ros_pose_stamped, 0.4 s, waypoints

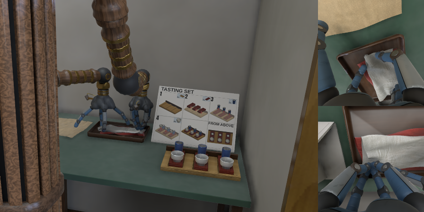R 753 -226 29, 0 0 -100, 71 70 0, 0, tips 0 -8 179, 11 0 180, 0 7 181, -11 0 180. L 689 -34 29, 0 0 -100, 89 46 0, 43, tips 0 30 179, 139 0 161, 0 -33 179, -139 0 161. Base. Camera -776 -558 617, 95 14 -28, 17 -98 6
right_pose: {position: {x: 0.7535, y: -0.2260, z: 0.0287}, orientation: {x: -0.385, y: -0.923, z: -0.001, w: 0.001}}
right_gripper: {position: 0.0000}
right_thumb: {thumb_x: 0.0000, thumb_y: -0.0077, thumb_z: 0.1792}
right_index: {index_x: 0.0106, index_y: 0.0002, index_z: 0.1802}
right_middle: {middle_x: -0.0003, middle_y: 0.0074, middle_z: 0.1809}
right_ring: {ring_x: -0.0108, ring_y: -0.0004, ring_z: 0.1802}
left_pose: {position: {x: 0.6886, y: -0.0336, z: 0.0290}, orientation: {x: -0.521, y: -0.853, z: 0.000, w: 0.000}}
left_gripper: {position: 0.0434}
left_thumb: {thumb_x: 0.0000, thumb_y: 0.0303, thumb_z: 0.1790}
left_index: {index_x: 0.1392, index_y: -0.0001, index_z: 0.1611}
left_middle: {middle_x: -0.0004, middle_y: -0.0327, middle_z: 0.1790}
left_ring: {ring_x: -0.1390, ring_y: -0.0003, ring_z: 0.1612}
base: {forward: 0.0000, left: 0.0000, turn_left: 0.000}

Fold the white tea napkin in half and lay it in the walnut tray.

right_pose: {position: {x: 0.7535, y: -0.2261, z: 0.0286}, orientation: {x: -0.385, y: -0.923, z: 0.000, w: 0.001}}
right_thumb: {thumb_x: 0.0000, thumb_y: 0.0217, thumb_z: 0.1585}
right_index: {index_x: -0.0319, index_y: 0.0001, index_z: 0.1455}
right_middle: {middle_x: -0.0002, middle_y: -0.0355, middle_z: 0.1465}
right_ring: {ring_x: 0.0315, ring_y: -0.0001, ring_z: 0.1464}
left_pose: {position: {x: 0.6882, y: -0.0347, z: 0.0258}, orientation: {x: -0.521, y: -0.853, z: 0.000, w: 0.000}}
left_gripper: {position: 0.0429}
left_thumb: {thumb_x: 0.0000, thumb_y: 0.0302, thumb_z: 0.1790}
left_index: {index_x: 0.1394, index_y: -0.0001, index_z: 0.1605}
left_middle: {middle_x: -0.0004, middle_y: -0.0323, middle_z: 0.1789}
left_ring: {ring_x: -0.1386, ring_y: -0.0003, ring_z: 0.1607}
base: {forward: -0.0001, left: 0.0000, turn_left: 0.000}
